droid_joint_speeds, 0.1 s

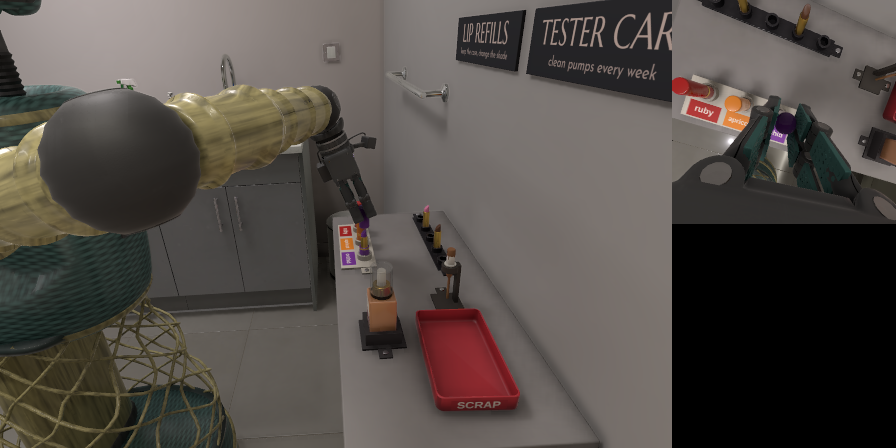R joints 109 26 81 111 -94 -79 -104, 700 66 128, 34 6 -94, 17 -98 0, 21. Torso joints 549. Camera 734 -711 473, -11 89 -44, 99 9 -5

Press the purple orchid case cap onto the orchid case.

[0.00, 0.00, 0.00, 0.00, 0.00, 0.00, 0.00, 1.00, 0.000]
